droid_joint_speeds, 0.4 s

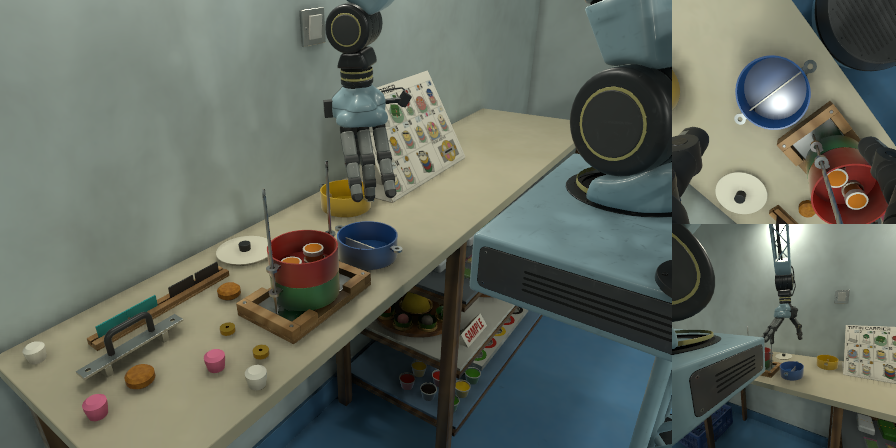R joints 22 20 24 130 -20 33 -121, 539 -21 210, 1 -5 -100, -75 66 -4, 140, tips 0 -82 176, 30 123 159, 0 81 178, -30 123 159. Torso joints 557. Base. Camera -72 759 592, 59 -67 -45, -76 -64 -4

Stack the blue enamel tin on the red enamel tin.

[0.02, 0.25, -0.20, 0.02, 0.00, -0.28, 0.27, 0.02, 0.000, -0.005, 0.000, 0.000, 0.000, 0.000, 0.000, 0.000, 0.000, 0.000, 0.000, 0.000, 0.000, 0.000, 0.000, 0.000]
